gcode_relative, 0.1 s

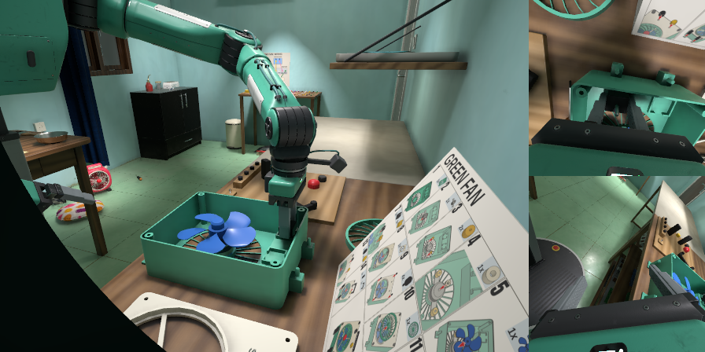R 268 -3 863, -13 81 -57, 60 52 61, 110. L 647 227 830, 0 0 -100, 17 -99 0, 35. Base. Camera 864 -255 1153, -46 81 -37, 87 49 -1

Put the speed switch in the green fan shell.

T2 G91 G1 X0.0 Y0.0 Z0.0 A0.0 B0.0 C0.0 S49.9
